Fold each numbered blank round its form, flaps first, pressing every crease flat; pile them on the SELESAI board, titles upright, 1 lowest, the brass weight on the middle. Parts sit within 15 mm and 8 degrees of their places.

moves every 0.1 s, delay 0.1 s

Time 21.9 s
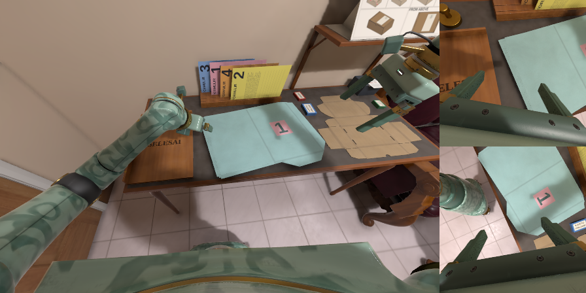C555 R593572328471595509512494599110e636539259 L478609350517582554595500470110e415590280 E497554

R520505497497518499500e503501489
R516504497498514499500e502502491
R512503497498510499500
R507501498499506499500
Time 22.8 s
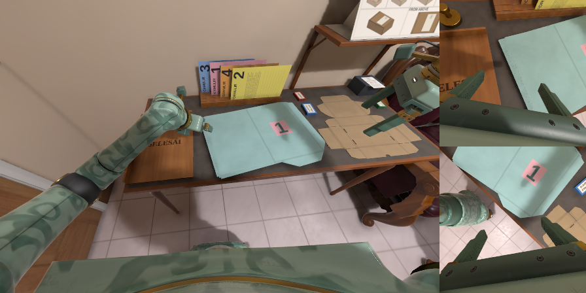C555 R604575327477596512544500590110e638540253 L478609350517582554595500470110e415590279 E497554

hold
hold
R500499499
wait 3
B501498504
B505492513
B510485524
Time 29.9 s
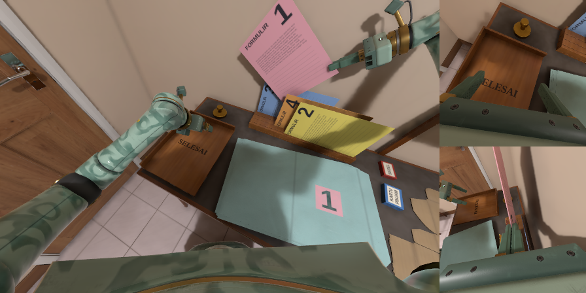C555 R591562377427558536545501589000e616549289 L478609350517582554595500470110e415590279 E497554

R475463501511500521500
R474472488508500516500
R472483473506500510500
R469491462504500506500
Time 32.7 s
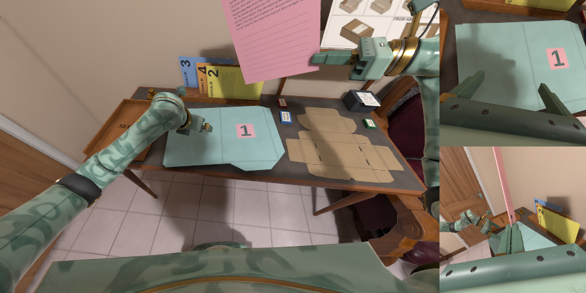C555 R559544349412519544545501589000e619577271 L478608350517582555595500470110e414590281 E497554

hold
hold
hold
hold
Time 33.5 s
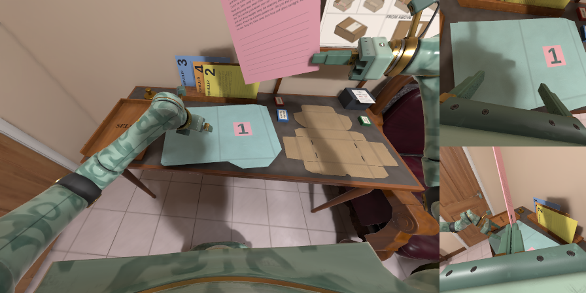C555 R558544349412519544545501589000e620577269 L478609351518582555595500470109e415590279 E497554

L504537533505504498500
L504537532506503498490
L505536532507503498500
L505535530506503498500
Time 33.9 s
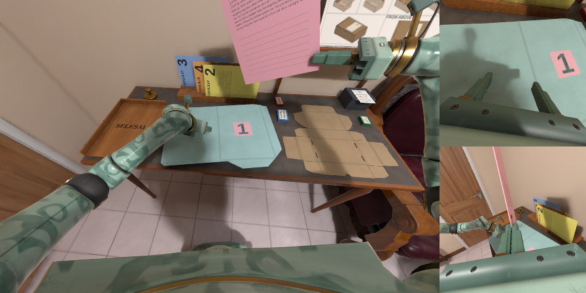C555 R558544349412519544545501589000e620577268 L480626365522577559594499465080e418591279 E497554

L503526519504502499500
L500517506
L499510499
L500508499
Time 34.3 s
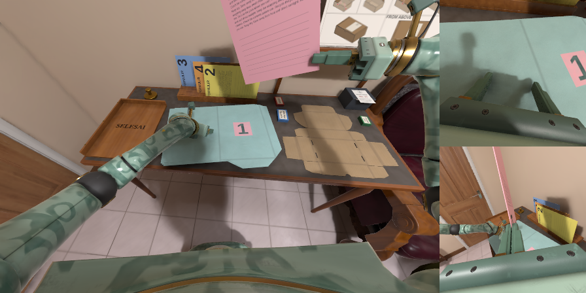C555 R558544349412519544545501589000e620577269 L480637372525575562593500463080e423592281 E497554

L500506499
hold
hold
hold
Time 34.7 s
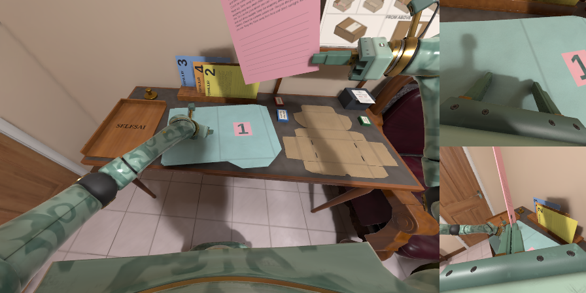C555 R558544349412519544545501589000e620577269 L481637372525574563593501463080e423592281 E497554

L500504499
L500502499
L500502497
L500502494499499500500
L501502491499498500500
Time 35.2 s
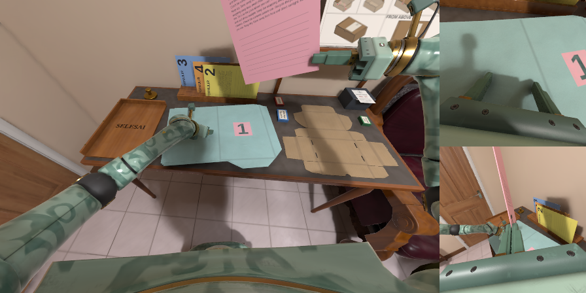C555 R558544349412519544545501589000e620577268 L481637372524574563593501463080e423592280 E497554

L500502490499498499500
L500502491499498499500
L500502493
hold
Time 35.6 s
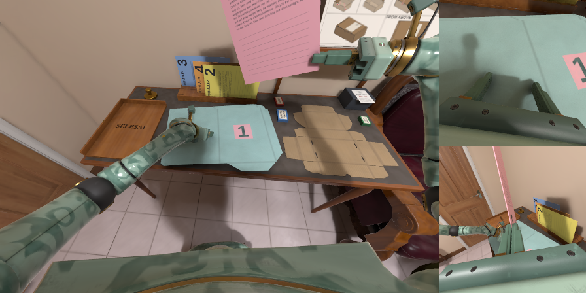C555 R558544349412519544545501589000e620577269 L481637368523574564594501465080e422594278 E497554

L500500498
L500487498
L500474499e499497503
L500479500e500497503
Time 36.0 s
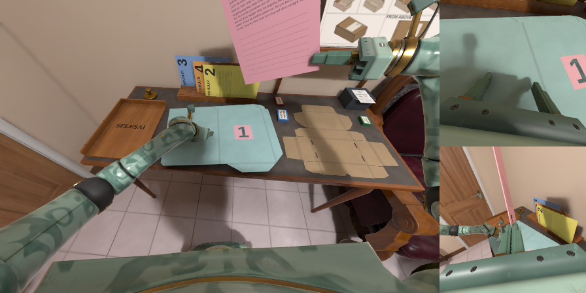C555 R558544349412519544545501589000e620577268 L481633367523574563594500466080e421594278 E497554

L500492499
hold
L500500500
R499502499499500501500
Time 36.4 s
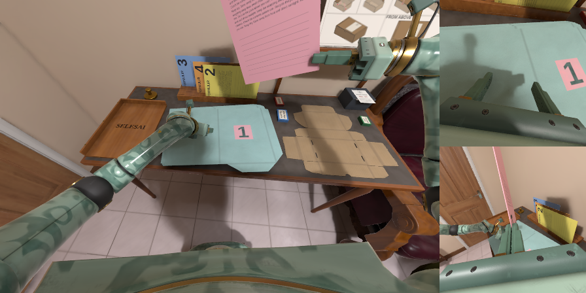C555 R559544349412519544545501589000e620577268 L481629367523574563594500466080e421593278 E497554

R498518498490501504500
R497536497480502507500
R496543496476502508500
R495543495476502508500
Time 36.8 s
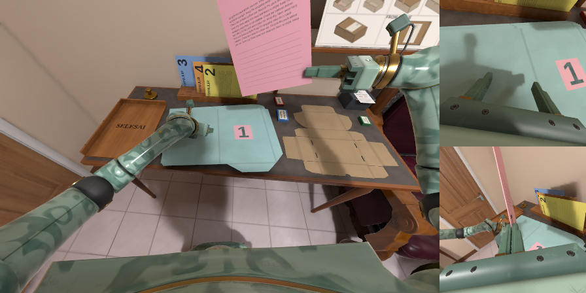C555 R558555348412522542546523586000e620580266 L481630367523574563594500466080e421593278 E497554

R495543495477502508500
R495544496477502509500e492515491
R495544496476502509500e491515493
R495543496476502508500e492513494
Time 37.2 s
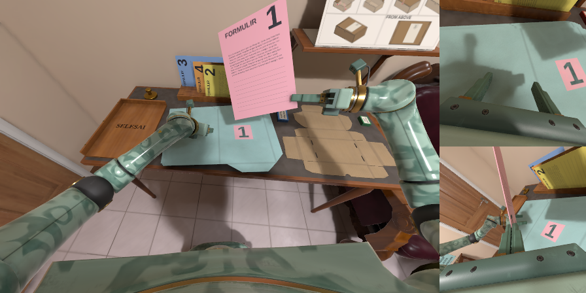C555 R555574346410525536543558569000e618586261 L481630367523574563594500466080e421593278 E497554

R495542495476502508500e492511495
R496542495476502508500e491510495
R496542495477502508500e490510497
R495542496477502508500e490510499
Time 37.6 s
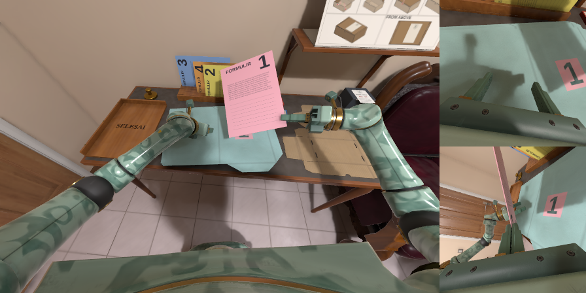C555 R553594344408526529536584541000e614591258 L481630367523574563594500466080e421593278 E497554

R495543496476502508500e489510501
R496542496477502508500
R497539497483501508500
R498537498489501507500
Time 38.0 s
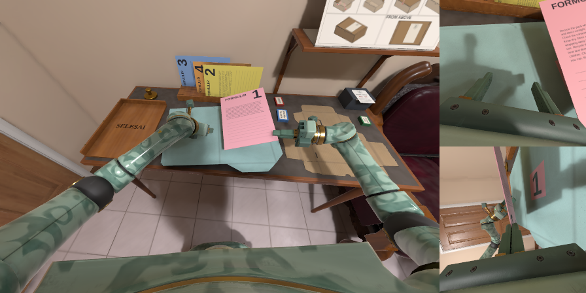C555 R551613343405523523526596508000e609595258 L481630367523574563594500466080e421593278 E497554

R500535499494501506500
R502532499499500505500
R501523500
R500513500500500500511 L503499500
